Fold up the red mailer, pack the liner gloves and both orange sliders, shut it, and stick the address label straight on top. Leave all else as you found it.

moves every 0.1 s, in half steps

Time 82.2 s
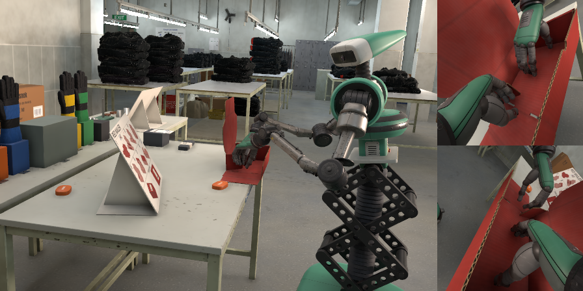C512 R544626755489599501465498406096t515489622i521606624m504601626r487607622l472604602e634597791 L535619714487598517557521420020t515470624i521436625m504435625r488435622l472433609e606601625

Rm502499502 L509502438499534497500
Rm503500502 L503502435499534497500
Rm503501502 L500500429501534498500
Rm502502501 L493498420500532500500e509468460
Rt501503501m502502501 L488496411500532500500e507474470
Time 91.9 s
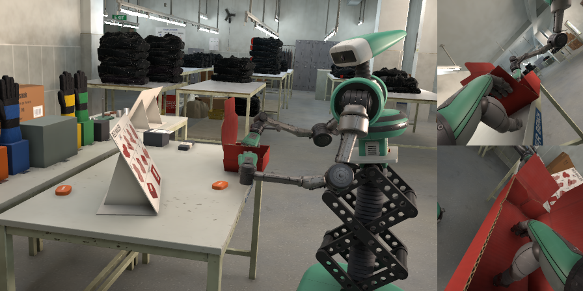C512 R544627755490599502465498406096t516489622i521606624m503606625r487607622l472604602e634596791 L538617691504560580489580440060t515491625i521416626m504417626r488415622l472413609e611606630

Rm504490502 L478482552509504504500
L492480556508502502500
Rm504490502 L503476556506502501500
L509470557500504500500m500500501e497504512
L510468555491502500500m500501501e493500501
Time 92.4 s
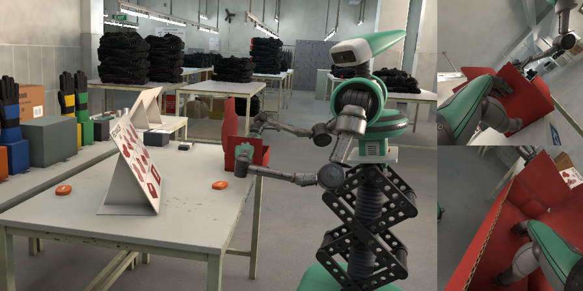C512 R544627755490599502465498406096t516489622i521606624m503606625r487607622l472604602e634597791 L536611705506556583486582445060t515491625i521418626m504414625r488415622l472413609e607607637

Rm504490502 L508474545481500502500i500497499
L508484539472498504500i500492500m500501500
Rm504493502 L506492534464498506500i500492500
Rt501503500 L505496531463498505500i500493500
Rm504494501 L504502524463498505500i500495500
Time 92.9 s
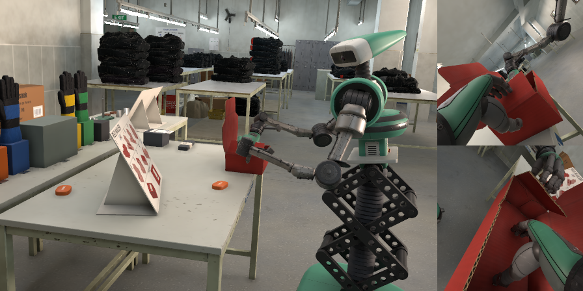C512 R544626755489599502465498406096t518489622i521606624m504604626r487607622l472604602e634597791 L538607714503575566483565426061t515491625i521415625m504415625r488415622l472413609e603604633

Rt500503500 L502506521463498505500
Rm503494502 L501508518463498505500i500499500
Rm503494502 L501510516464498506500i500502500
L502512514464498506500i500504500
Rm503495502 L500516513464500506500
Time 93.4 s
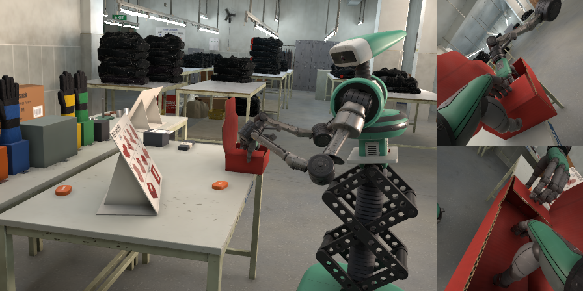C512 R544627755490599502465498406096t517489622i521606624m504605625r487607622l472604602e634597791 L539609717498591541482540410062t515491625i521413625m504416625r488415622l472413609e595598630

L499518513463500505500
Rt500502501 L499516511465498504500
L499510506479498503500
Rt499502501
Rm503496501
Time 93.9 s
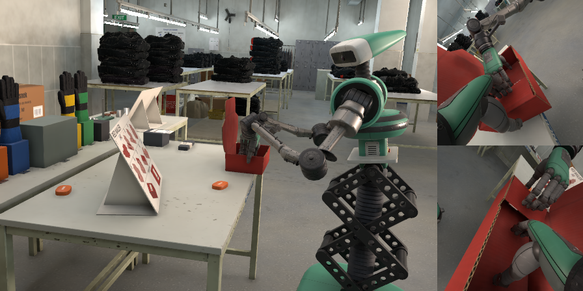C512 R544626755490599502465498407096t517489622i521606624m504605626r487607622l472604602e634597791 L539612719494599515482514403061t515491625i521415625m504415625r488415622l472413609e588595632

Lm501500500
Rt499503500m503497501
hold
Rm503498501
hold
Rt498502501
hold
Rm503498502 Lm500501501
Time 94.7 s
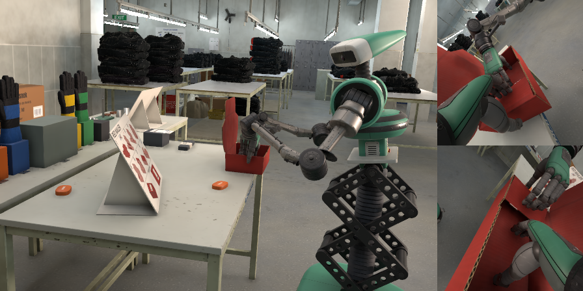C512 R544627755490599502464498407096t517489622i521606624m504605625r487607622l472604602e634597791 L539612719494599516482514403061t515491625i521415625m505415625r488415622l472413609e588595632

hold
Rt498503500
Rm503499501 Lm499501500
hold
Rm503499501
Rt498502500
Rm503499501
Rt497502500
hold
Lm500500499
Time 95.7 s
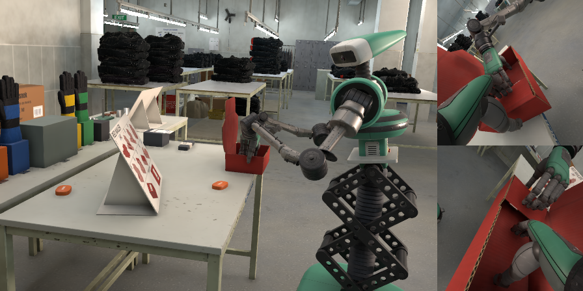C512 R544627755490599502464498407096t516490622i521606624m504606625r487607622l472604602e634597792 L540612719494599516482514403061t515491625i521416625m504416626r488415622l472413609e588595632

Rm503500501
hold
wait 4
Lm501501501
Rt496502500
hold
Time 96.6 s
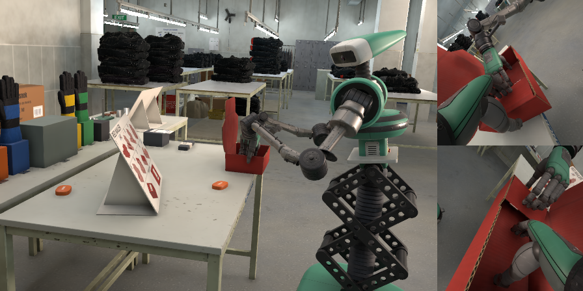C512 R544627755490599502464498407096t516490622i521606624m504606625r487607622l472604602e634597792 L540612719494599516482514403061t515491625i521415625m504415625r488415622l472413609e588595632

hold
Lm500501500
Rm503501501
L497506501497500501500t500498500i500503500m500504500r500503500l500503500
L490518502489500504500t500496500i500505500m500505500r500505500l500505500
L482532501481500509500i500505500m500505500
L476538500477498511500t500496500i500501500m499500500r500505500l500505500
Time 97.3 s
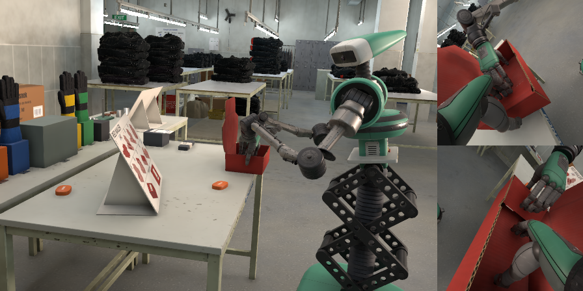C512 R544627755490599502464498407096t516490622i521606624m504606625r487607622l472604602e634597792 L538615719490599509481507402055t515488625i521419625m504418625r488419622l473418609e587594633

L476540500476498513500t500496500i500499500r500505500l500505500
L476540500476498513500t500496500m500498500r500505500l500505500
L478538501477498511500t500496500r500505500l500505500
Rt496502501 L487524500486500507500t500496500r500499500l500505500
Rm504501501 L494510499495500502500t500495500r500499500l500505500
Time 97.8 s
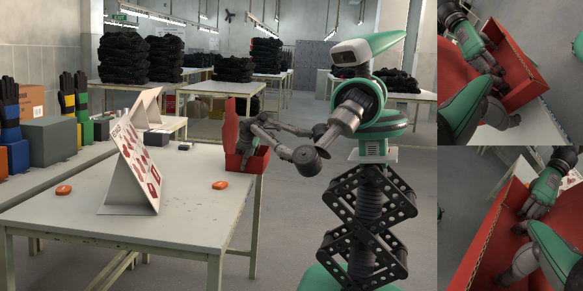C512 R544627755490599502464498407096t516490622i521606624m504606625r487607622l472604602e634597792 L533624718480598490483486402050t515482625i521418625m504417625r488423622l473426609e584593636

Ll500505500
Lt500495500l500505500
Lt500495500l500505500
Ll500505500
Lt500495500l500500499
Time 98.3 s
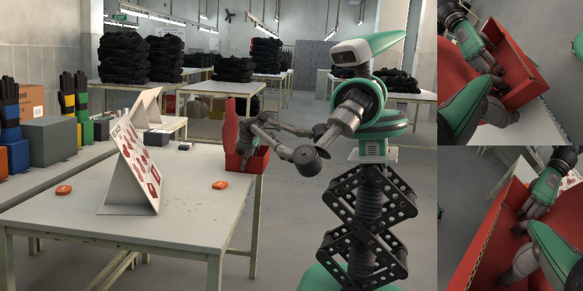C512 R544627755490599502464498407096t513490622i521606624m504606625r487607622l472604602e634597792 L533624718480597490483486402043t515476625i521418625m504417625r488422622l472432609e584593636

Rt500502500 Lt500495500l500499500
hold
Rt501502500m503502500 Lt500495500
Lt500496500
Rt502502500 Lt500496500
Rt502502501 Lt500491497i500506500m500503500r500502500l500491500
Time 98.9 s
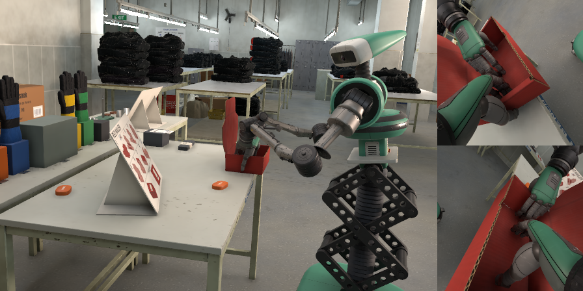C512 R544627755490599502464498407096t513490622i521606624m504607625r487607622l472604602e634597792 L533624718480597490483486402038t515470625i521417625m504417625r488422622l473430609e584593636

Rt503502501m503501501 L496502498507500499500t502476491i500515499m500508499r500504499
Rt503502501 L497500497512502497500t504464482i499523497m500512498r500506499
Rt503502501 L497498497517504497500t505464481i499520496r500506499l500498500
Rt504502501 L498496499517504497500t505464481i499521495m500509498l500501500
L499494502517502497500m500509498r500505500
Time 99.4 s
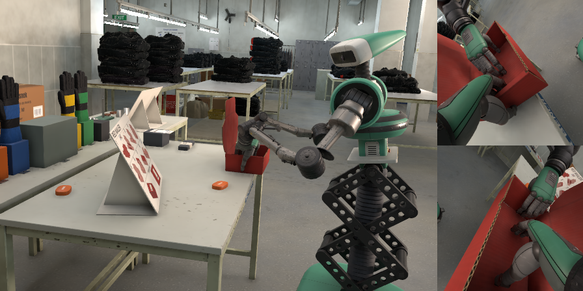C512 R544627755490599502465498406096t514489622i521606624m505605625r487607622l472604602e634597792 L532624716482598500481496402020t516461622i520426625m504426624r488427621l473422609e586594633

L498492504520502496500t504468483i500519495r500505499
Rt504503501m502503501 L500492504520504496500t504468483m500506498r500505499l500501500
L499490502520504496500i500516495m500506498r500505499l500502500
L499488502521504497500t503472485i500515496m500506499r500505499
Rm500501501 L497486501521504498500i500514496r500505499
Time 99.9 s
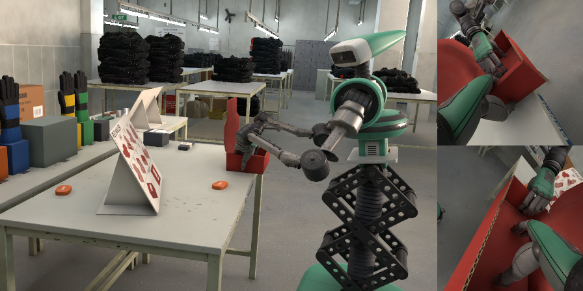C512 R544627755490599502465498406096t516488622i521606624m506609625r487607622l472604602e634597792 L532624715486598516479513403004t517453620i521434624m504433623r488432620l473424609e590595630

L497486501513502500500t502474486i499515495m500505499l500502500
Rm499499501 Lt502473485i499516494m500506498r501505499
Rm499498501
Rm499497502 Lt502472483m501506498r501505499
Lt502471483r500506499l500501500
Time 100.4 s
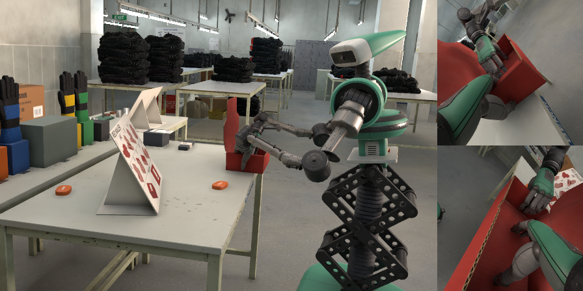C512 R544626755490599501466498406096t516489622i521606624m505609625r487607622l472604602e634597792 L532624716487597521478517404004t517453622i521435624m504434624r488433621l473425609e591596630

Rm499496502
Lm500506498
Rt501503500m499496502
Rt501504500m499495502 Lr501507498l500501500
Rt501504501
Rm499494502
Lt501471484l500501500
L499494502503500499500
hold
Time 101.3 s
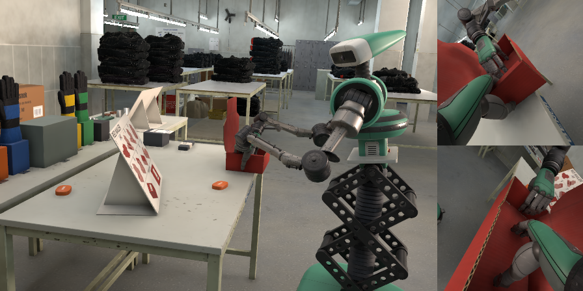C512 R544626755490599501466497406096t515488622i521606624m504608625r487607622l472604602e634597792 L532623716487597521477518404004t516453622i521435624m504434624r488433621l473427609e591596630

Rm500494503
hold
hold
Lt501471483r500507497l501501500
Rm500493503
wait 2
Rm500493502
Ll499500500
Rm501492502 Lt501472483
Lt500478488i500512496m500504498r501505498
Rm501492502 Lt500492497i500504499m500501500r500502500l501500500
Lt500501500i500499500m500499500r500499500
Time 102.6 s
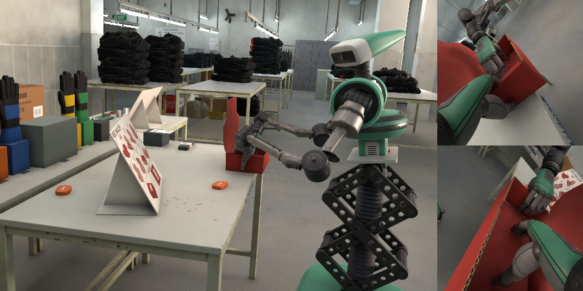C512 R544626755489599501466497406096t515488622i521606624m504607626r487607622l472604602e634597792 L532623716487597521477518404004t516454623i521435624m504434624r488433621l473427609e591596630

Lt500501500i500498500m500498500r500498500l501498500
Rm501492501 Lt500500499i500497500m500497500r500497500l500497500
Lt500500499i500498500m500497500r500497500l500497500
Lt500506499i500494500m500494500r500494500l500494500
Rm501491502 Lt500518501i500493501m500494501l499495500
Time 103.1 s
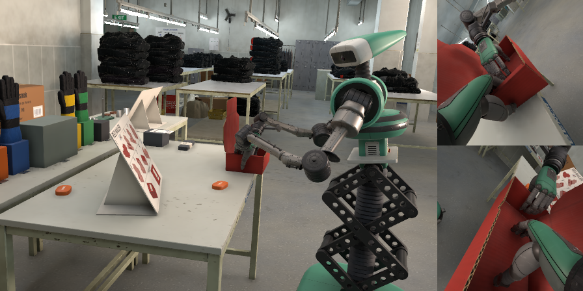C512 R544627755490599502465498406096t515488622i521606624m504607625r487607622l472604602e634597791 L532622716487597522478519404013t516458623i521431624m504430624r488429621l474423609e591596630

Rm501491502 Lt499518501i500495501m500497501r500498500l499497500
Lt499513501i500499501m500500501r500501500l499501500
L497502501499500502500i500502500m500503500r500503500l500503500
Rm501490502 L497500503498498514500i500503500m500504500r500503500l500504500
L492498507498496528500i500504500l500505500
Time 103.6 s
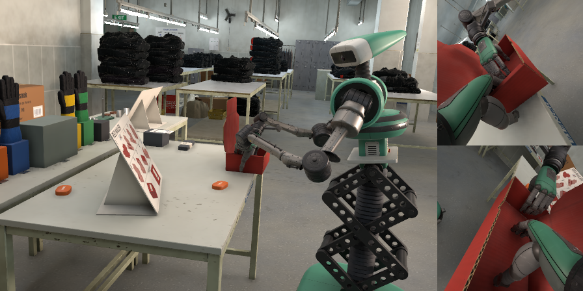C512 R544627755490599502465498406096t515488622i521606624m504607625r487607622l472604602e634597791 L532622716482596521477517404032t515476624i521428625m504429625r488429621l473423609e592596629

Rt502504500 L491496509498494532500l500505500
L490496508498494534500
Rm502490502 L490496508497496536500
L490496508497496536500
Rt502503501m502489503 L491496509498496534500
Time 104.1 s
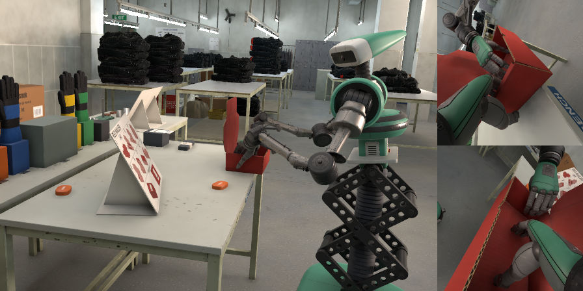C512 R544627755490599502465498406096t516489622i521606624m504607625r487607622l472604602e633597791 L529620718452586518478508403030t515476624i521431625m504430625r488430621l473428609e597597625

Rt502503501 L491498511498496534500
L489498510498494534500
L490500508497494531500
L493512506498498519500
L497522503498500508500
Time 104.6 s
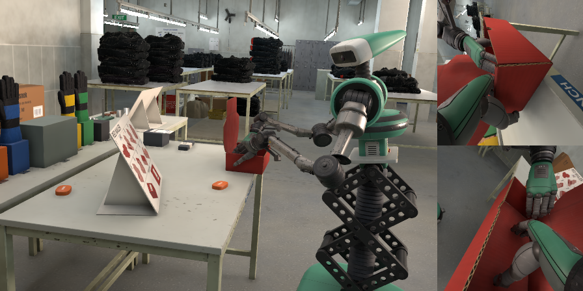C512 R544627755490599502465498406096t516489622i521606624m504607625r487607622l472604602e634597791 L526620720430570514480500402030t515476624i521431625m504430625r488430621l473428609e601599625

Rm502489502 L497528501
L497528501
L498534499
L498542499
L497540497
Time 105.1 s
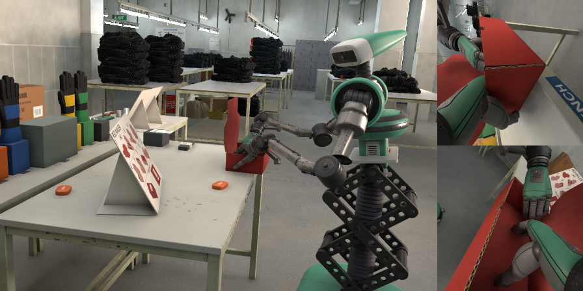C512 R544627755489599502465498406096t515489622i521606624m504607625r487607622l472604602e633597791 L526623721431571514481501402030t515476624i521431625m504430625r488430621l473428609e602600625

hold
Rm502489501
Rt503502500
Rm502492501
Rm502493502
Rt504502501
Rm502494502
hold
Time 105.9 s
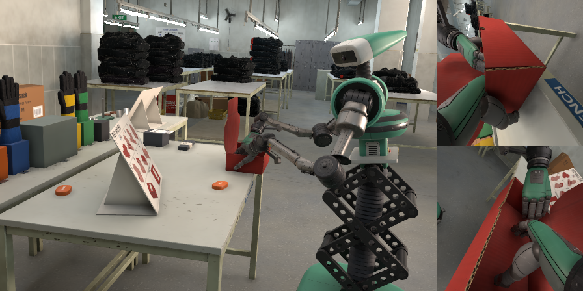C512 R544627755489599502465498406096t515490622i521606624m504604625r487607622l472604602e634597791 L527624720432572512482500402030t515476624i521431625m504430625r488430621l473428609e601600626

Rm502495502
hold
Rm502496501
hold
Rm502497501
hold
Rm502498501
Rm502498501
Rm502499501
Rm502499502
hold
Rm502500502
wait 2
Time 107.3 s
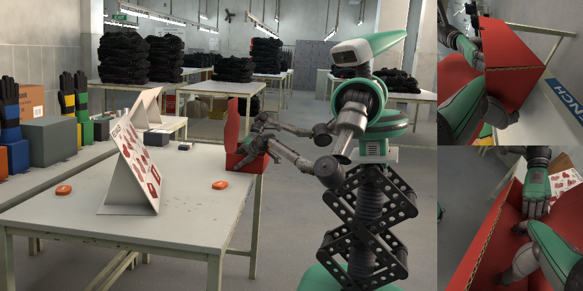C512 R544626755489599502465498406096t515491623i521606624m504605626r487607622l472604602e634597791 L526624721432572513481500402030t515476624i521431625m504430625r488430621l473428609e601600626

Rm502500501
Rm502501500
hold
Rm502502500
hold
hold
Rm502502501
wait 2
Rm501503500
L494530495t500505500i500495500m500496500r500496500l500496500
L494516495502502505500t500510500i500489500m500490500r500490500l500491500
Rm501504500 L495500496502502501500t500515500i500485500m500485500r500486501l500485500
L495484496502502501500t500517500i500483500m500483500r500484501l500483499e500496496
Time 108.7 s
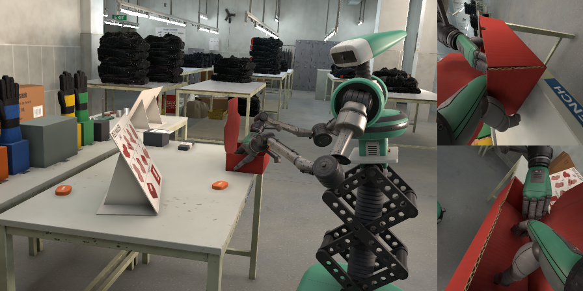C512 R544626755490599502465499406096t516491623i521606624m505605625r487607622l472604602e633597792 L527623720434574512481499402048t515484624i521422625m504421625r488421621l473419610e601600626

R502518501 L497470497501502498500t500519500i500482500m500482500r500483500l500484496e495494497
R503498499 L501464498501502494500t500518500i500482500m500482500r500484499l499486495e487492500
R503478499502504496500m500505500 L501462498500500491500t500517499i500484499m500483500r500486499l499487494
R499476502501518498500t499499500 L507458494499492482500r500491500l500492496
R500490504501532498500t497497500m499498500 L515452491497486472500i500496499r500494500l500496498
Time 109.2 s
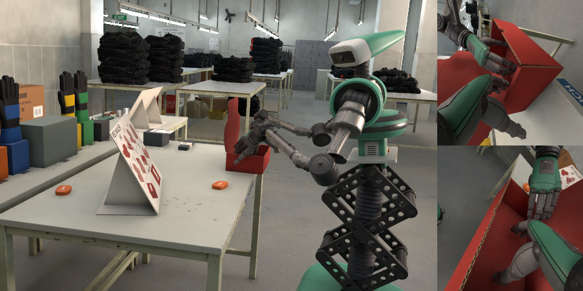C512 R544623755492600503460500408096t518491623i521606624m505610625r487607622l472604602e634597792 L527614719440579511483501401096t515511623i521395625m504395625r488398621l472397603e597598626

R503502503500538500500 L517452492496482470500r500495500
R500502504500538500500t498498500 L515452491496482470500r500497500
R500504504498538499500t499499500 L515454491499482469500
R498504504498538499500m500499500 L514456489499482469500
R498504504500538500500 L508466484501482470500
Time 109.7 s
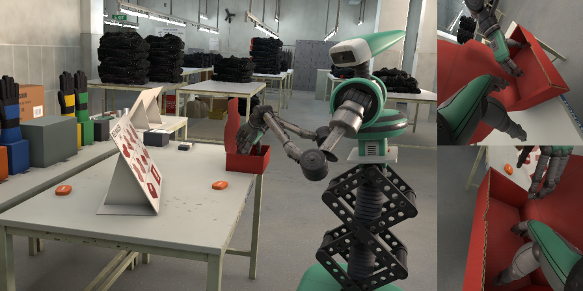C512 R544624757494600505431500428096t515488623i521606624m504607625r487607622l472604602e639601791 L532602716464593501499501400096t515512623i521394624m504394625r487393622l472396602e589595631

R501504503500538500500 L501476478504480471500
R501504503500538500500 L496486476507480470500
R501504503500540500500 L493490472509480471500
R500504504500540500500 L493494472511480472500
R500504504498538499500e507506494 L494494471511480472500
